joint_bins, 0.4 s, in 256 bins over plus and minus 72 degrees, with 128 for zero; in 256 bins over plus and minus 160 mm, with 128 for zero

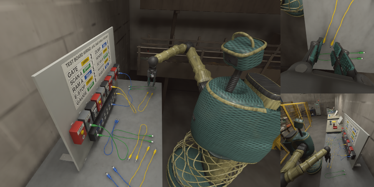R joints 157 68 33 129 -71 -87 151, 525 -380 149, -1 -6 -100, 97 -22 0, 34. Torso joints 486. Base. Camera 539 746 831, 6 -81 -58, -100 -10 2

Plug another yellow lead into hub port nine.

123 135 130 134 121 126 136 78 127 128 128 128
